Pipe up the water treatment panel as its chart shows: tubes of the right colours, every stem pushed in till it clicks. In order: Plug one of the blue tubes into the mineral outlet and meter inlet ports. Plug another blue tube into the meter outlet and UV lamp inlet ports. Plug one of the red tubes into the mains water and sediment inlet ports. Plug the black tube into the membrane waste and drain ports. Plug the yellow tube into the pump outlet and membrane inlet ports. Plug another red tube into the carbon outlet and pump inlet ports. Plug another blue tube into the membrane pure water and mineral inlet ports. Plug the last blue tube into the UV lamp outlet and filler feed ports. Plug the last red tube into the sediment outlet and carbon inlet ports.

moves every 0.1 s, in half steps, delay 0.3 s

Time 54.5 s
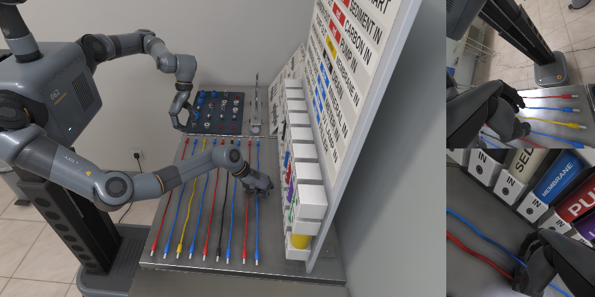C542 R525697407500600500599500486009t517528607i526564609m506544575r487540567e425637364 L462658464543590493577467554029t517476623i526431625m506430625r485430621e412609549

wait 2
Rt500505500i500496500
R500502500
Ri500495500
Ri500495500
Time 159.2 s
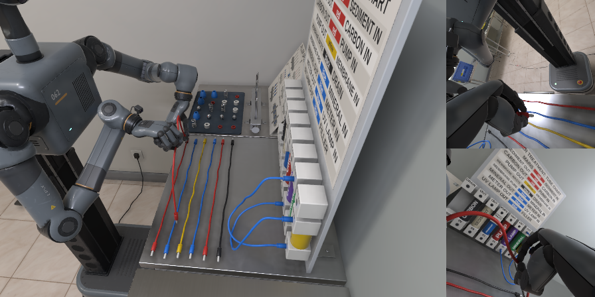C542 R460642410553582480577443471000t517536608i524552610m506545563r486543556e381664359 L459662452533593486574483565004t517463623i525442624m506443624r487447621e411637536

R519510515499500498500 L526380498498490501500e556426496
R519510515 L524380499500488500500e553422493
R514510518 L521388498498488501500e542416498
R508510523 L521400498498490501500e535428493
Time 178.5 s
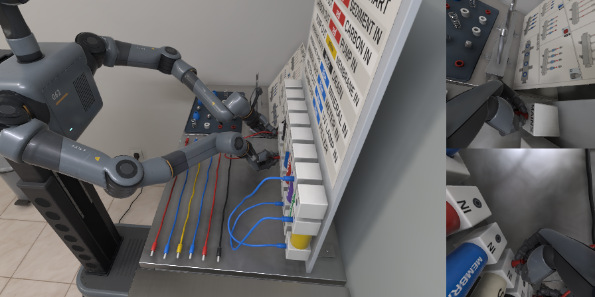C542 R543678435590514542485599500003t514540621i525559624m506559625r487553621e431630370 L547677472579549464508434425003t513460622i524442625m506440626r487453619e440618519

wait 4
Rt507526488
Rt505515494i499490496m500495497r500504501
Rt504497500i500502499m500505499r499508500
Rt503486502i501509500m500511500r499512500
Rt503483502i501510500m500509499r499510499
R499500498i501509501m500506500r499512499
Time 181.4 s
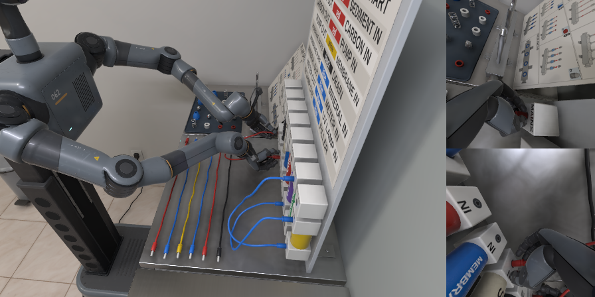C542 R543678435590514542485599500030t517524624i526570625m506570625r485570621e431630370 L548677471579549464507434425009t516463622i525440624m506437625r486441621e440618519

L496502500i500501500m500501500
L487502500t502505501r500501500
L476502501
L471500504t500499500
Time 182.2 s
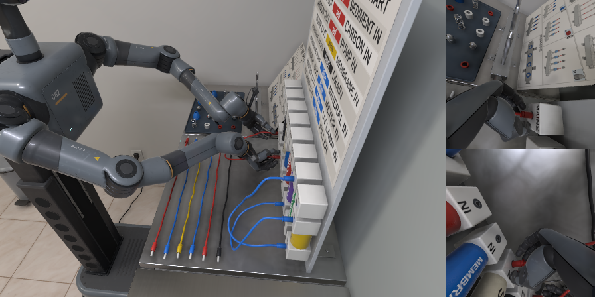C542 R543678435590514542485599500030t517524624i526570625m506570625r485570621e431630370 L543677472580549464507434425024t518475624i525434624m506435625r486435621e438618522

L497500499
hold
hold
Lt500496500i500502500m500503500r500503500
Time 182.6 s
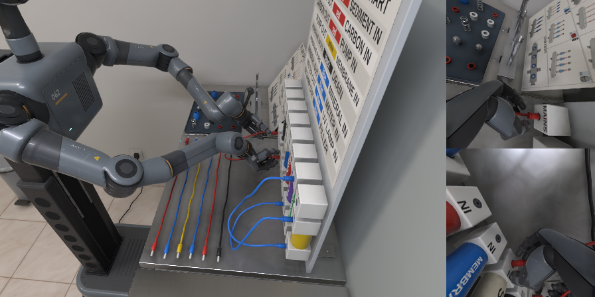C542 R543678435590514542485599500030t517524624i526570625m506570625r485570621e431630370 L540677472580549464507434425021t517472624i525434624m506435625r486435621e437618525

Lt500494500i500504500m500505500r500505500
Lt500494500m500505500
Lt500494500i500504500m500505500r500505500
Lt500495500i500504500m500505500r500505500
Lt500495500i500504500m500505500r500505500
Lt500494500i500504500m500505500r500505500
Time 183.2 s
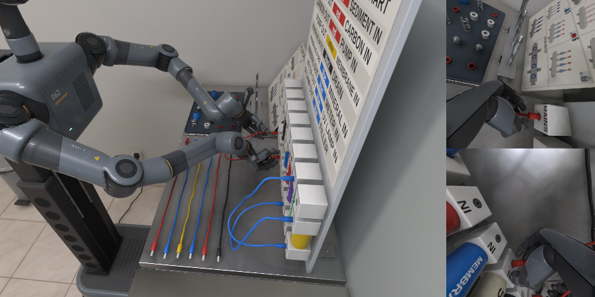C542 R543678435590514542485599500030t517524624i526570625m506570625r485570621e431630370 L540677472579549464507434425013t517468624i525437624m506438625r486438621e437618525

Lt500494500i500504500m500505500r500505500
Lt500494499i500504500m500506499r500505500
Lt500494499i500505500m500507499r500506500
Lt500497499i500505500m500502499r501506500
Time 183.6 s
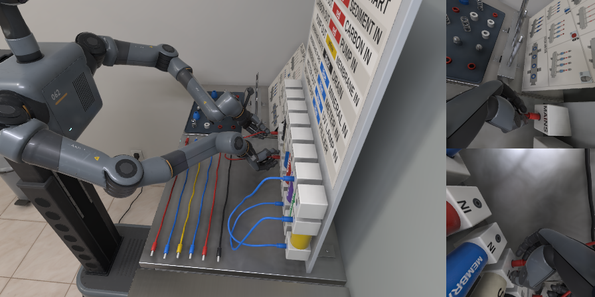C542 R543678435590514542485599500030t517524624i526570625m506570625r485570621e431630370 L540677472579549464507434425001t517461624i524442624m506445625r487444621e437618525

Li499506500
Li499507498
L506500499t502483494i499508496m500508496
L510500497t503470488i499513494m500511495
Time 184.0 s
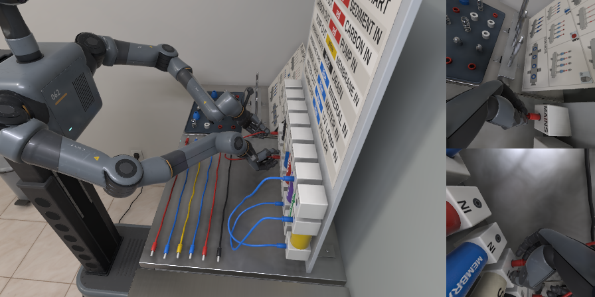C542 R543678435590514542485599500030t517524624i526570625m506570625r485570621e431630370 L539677472580549464507434425000t517461625i524446625m506446626r487450622e437618525

L514498497t505462482i499517491m500513494
Rr500500501 L521500498
L524502499t507466483
L524502499m500515493
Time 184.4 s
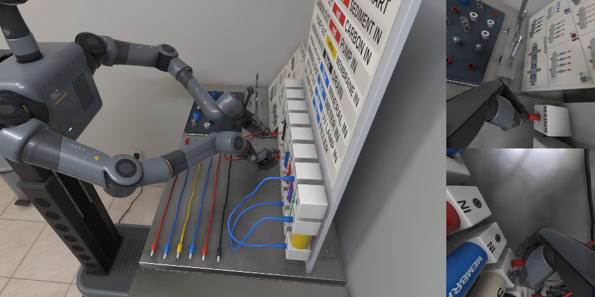C542 R543678435590514542485599500030t517524624i526570625m506570625r485570621e431630370 L540677472579549464507434425000t516461625i524451624m506447625r487452621e437618524

L526502498
L527502500
Rr500500499
hold
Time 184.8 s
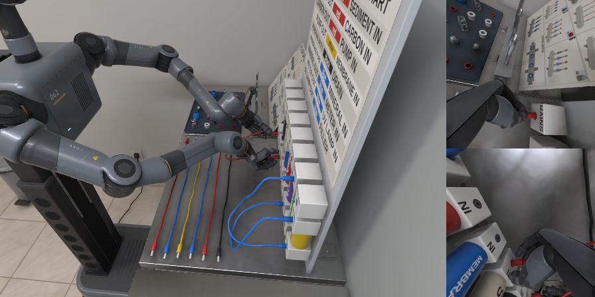C542 R542678435590514542485599500030t517524624i526570625m506570625r485570622e431630370 L542677472579549464507434425000t513454623i523453623m506446626r487453621e438618522

hold
L525504500
L529504499
L530504498
L531504499
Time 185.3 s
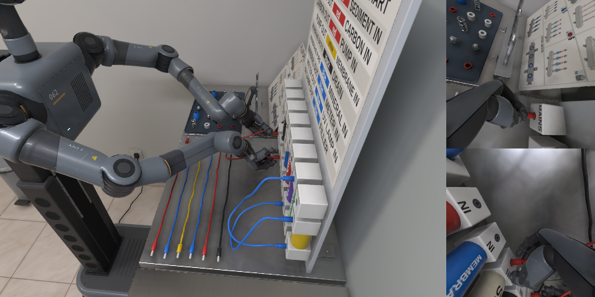C542 R542677435590513542485599500030t517524624i526570625m506570625r485570621e431630371 L542676472579550464508434425000t513454623i523453623m506446626r487453621e439618522

hold
Li499513493
hold
hold
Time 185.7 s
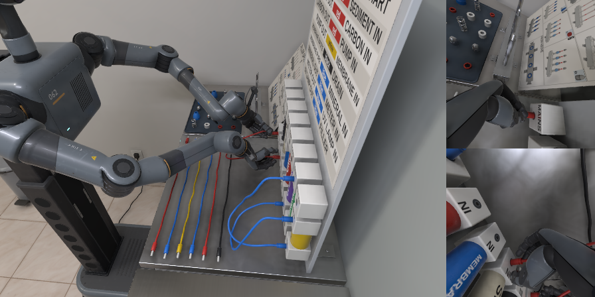C542 R542677435590513542485599500030t517524624i526570625m506570625r485570621e431630370 L543676472579550464508434425000t513454623i523454623m506446626r487453621e439618521

L531508499
L533510499
Rr500500501 L532510501
L533508503
L533504503
Rr500499500 L533502503
L531500499m500515493
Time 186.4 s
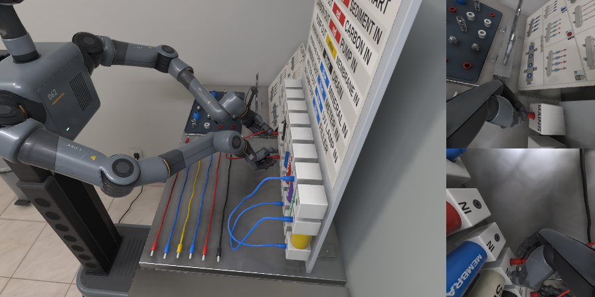C542 R542677435590513542485599500030t517524624i526570625m506570625r485570621e431630370 L543676472579550464508434425000t513454623i523454623m506446626r487453621e439618521

L530500498
Rr500500499 L531500495
L530502493
L531506495
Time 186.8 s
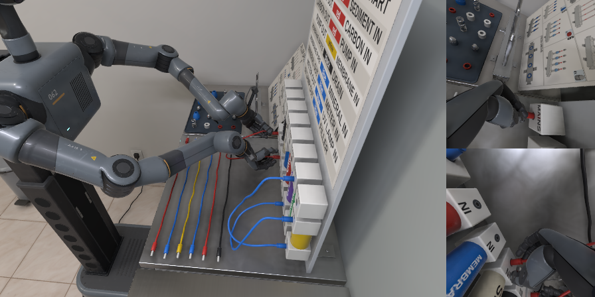C542 R542677435590513542485599500030t517524624i526570625m506570625r485570622e431630370 L543676472579550464508434425000t513454623i523454623m506445626r487453621e439617521

L531510495
L530508498
L530506502
hold
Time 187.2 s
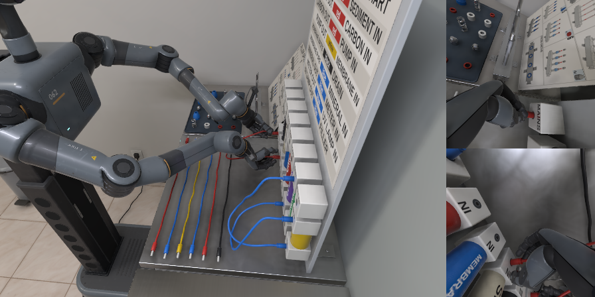C542 R542677435590513542485599500030t517524624i526570625m506570625r485569621e431630370 L543676471579550464508434425000t513454623i523453623m506445626r487453621e439618521

hold
L531508499
L534510500
L532510501
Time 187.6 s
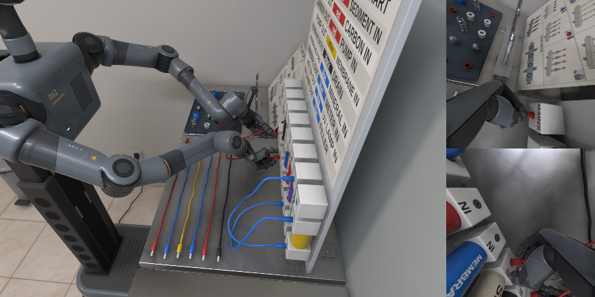C542 R542677435590513542485599500030t517524624i526570625m506570625r485570621e431630370 L543676471579550464508434425000t513454623i523454623m506445626r487453621e439618521

L533508503
Rr500500501 L534506505
L533502503
L532500501
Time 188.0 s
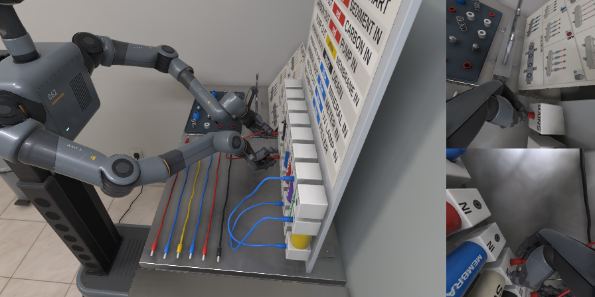C542 R542677435590513542485599500030t517524624i526570625m506570625r485570621e431630370 L543676472579550464508434425000t512454623i523454623m506445626r487453621e439618520

L533500499
L531500495
Rr500500499 L532502492
L533506494
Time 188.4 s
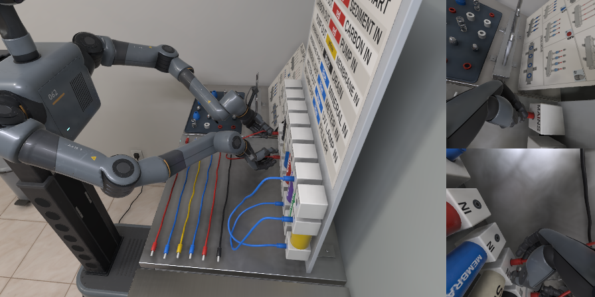C542 R542677435590513542485599500030t517524624i526570625m506570625r485570622e431630370 L543676472579550464508434425000t512454623i523454623m506444626r487453621e439617521

L532510497
L531508499
L532506501
L532504501
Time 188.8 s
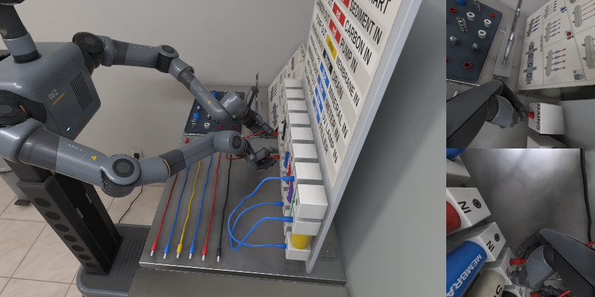C542 R542677435590513542485599500030t517524624i526570625m506570625r485570621e431630370 L543676471579550464508434425000t512453623i523454623m506444626r487453621e439618520

hold
Lt509470485
hold
hold
L527504500
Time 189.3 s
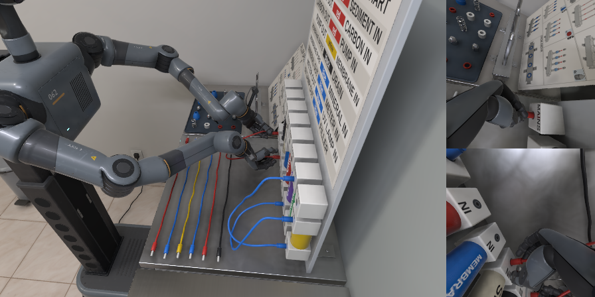C542 R542677435590513542485599500030t517524624i526570625m506570625r485570621e431630370 L543676471579550464508434425000t512453622i523454622m506444626r487453621e439618520

Rr500501501 L522504500
L517502498
L509500500
L506502499
Rr500499500 L508502498
L508500498
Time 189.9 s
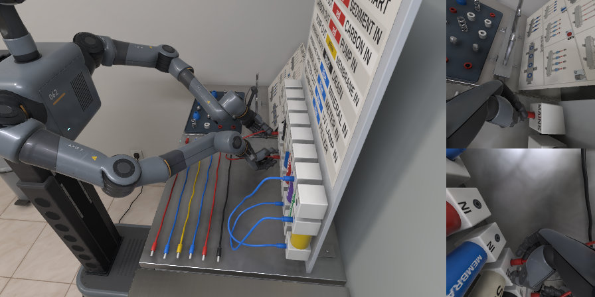C542 R542677435590514542485599500030t517524624i526570625m506570625r485571621e431630370 L542676471579550464508434425000t512453622i523455622m506444626r487453621e439617521

R503502501r500499499 L509500500
L509502500
hold
Lm500513494
